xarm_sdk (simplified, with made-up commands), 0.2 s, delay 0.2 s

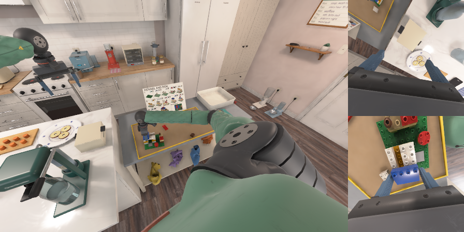R 689 -305 87, 0 0 -100, -85 52 0, 70. L 900 -36 533, 0 0 -100, 0 100 0, 110. Camera 126 -62 846, 52 -51 -69, -70 -71 1
right.set_servo_cartesian([688.6, -304.9, 86.8, 179.9, -0.2, -121.5])
right.set_gripper_position(538)
left.set_servo_cartesian([899.7, -36.0, 533.0, 179.8, -0.1, -180.0])
left.set_gripper_position(850)

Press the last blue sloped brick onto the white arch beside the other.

right.set_servo_cartesian([681.7, -335.1, 126.4, 179.8, -0.2, -118.6])
left.set_servo_cartesian([899.3, -36.0, 533.1, 179.8, -0.1, -180.0])
